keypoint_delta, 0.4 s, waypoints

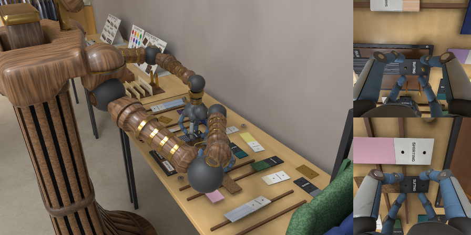R 141 898 1111, 0 100 0, 30 0 95, 66, tips 0 -43 178, 43 -3 178, -3 42 178, -44 3 178. L 56 851 1339, -5 100 4, 28 -3 96, 65, tips 0 43 178, 44 4 178, -3 -42 178, -43 -4 178. Base. Camera 928, -2 49 87, 100 4 0

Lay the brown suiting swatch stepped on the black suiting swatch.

R500501500504499514496499486t500505498i492503497m503493497r508497497 L498526502500502481508499509t500495499i491496497m503507498r508504497 B500500500
